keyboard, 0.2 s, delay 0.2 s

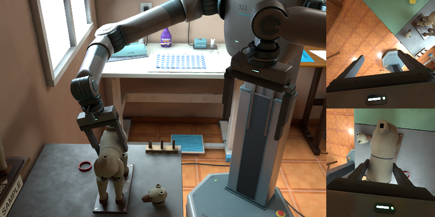R -181 746 929, 26 96 0, -96 26 2, 85. L 217 462 679, 0 100 0, -77 0 64, 128. Base. Camera 920, 0 52 85, 100 0 0

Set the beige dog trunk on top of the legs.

R> f6 w1 x9
